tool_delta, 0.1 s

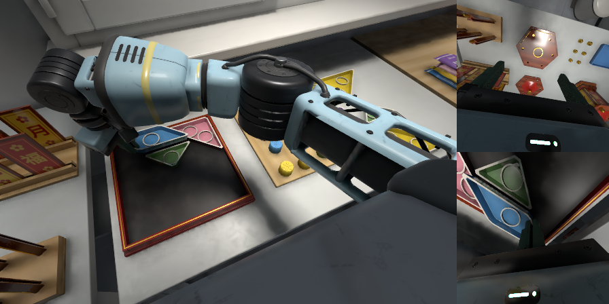R -230 398 294, 6 99 15, -35 16 -92, 3. L -618 147 -51, 0 100 0, -92 0 -39, 110. Base. Head -23 55. Camera 454, 0 82 57, 100 0 0

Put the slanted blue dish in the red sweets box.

R499500510500503500497 B500500500 E500500
